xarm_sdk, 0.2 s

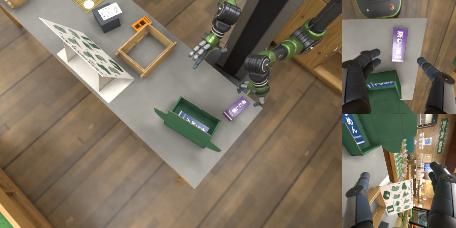R 474 -104 264, 96 -6 -28, 28 -5 96, 126, tips 0 -75 146, 12 73 147, -12 73 146. L 403 185 150, 0 0 -100, 20 98 0, 80, tips 0 49 146, 12 -48 147, -12 -48 147. Base. Camera 968 90 1167, -25 -14 -96, -61 79 5
right.set_servo_cartesian([474.4, -104.2, 263.7, 106.3, -1.8, 86.1])
right.set_gripper_position(850)
right.move_thumb(0.0, -74.8, 145.6)
right.move_index(11.5, 72.9, 146.5)
right.move_middle(-11.5, 73.4, 146.3)
left.set_servo_cartesian([403.1, 185.4, 149.8, -179.9, 0.2, 168.5])
left.set_gripper_position(538)
left.move_thumb(0.0, 49.1, 145.6)
left.move_index(11.5, -47.6, 146.6)
left.move_middle(-11.5, -48.0, 146.8)
base.move(0.0, 0.0, 0.0)

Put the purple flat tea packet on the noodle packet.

right.set_servo_cartesian([463.8, -142.5, 251.9, 107.8, -9.3, 72.5])
right.move_thumb(0.0, -74.3, 145.1)
right.move_index(11.5, 73.2, 146.4)
right.move_middle(-11.5, 73.3, 146.2)
left.set_servo_cartesian([407.9, 183.8, 122.2, -179.9, 0.1, 168.5])
left.set_gripper_position(494)
left.move_thumb(0.0, 47.1, 145.6)
left.move_index(11.5, -45.6, 146.6)
left.move_middle(-11.5, -46.0, 146.8)
base.move(-0.1, 0.1, 0.0)
